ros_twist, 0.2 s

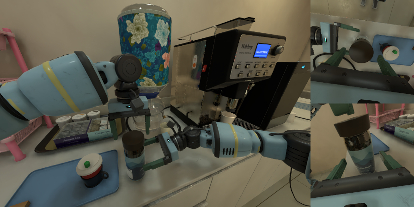R 509 -75 94, 6 97 -22, 100 -6 -2, 100. L 508 -38 207, -1 -1 -100, 4 100 -1, 95. Base. Head -17 22. Camera 209 -27 433, 89 -27 -38, -30 -96 0

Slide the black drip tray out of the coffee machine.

right_twist: {linear: {x: -0.017, y: -0.165, z: 0.034}, angular: {x: -0.04, y: 0.01, z: -0.15}}
right_gripper: {position: 0.100}
left_twist: {linear: {x: -0.007, y: 0.026, z: 0.082}, angular: {x: -0.07, y: -0.07, z: 0.63}}
left_gripper: {position: 0.090}
cmd_vel: {linear: {x: 0.000, y: 0.000}, angular: {z: 0.00}}
head: {pan: 0.00, tilt: 0.00}
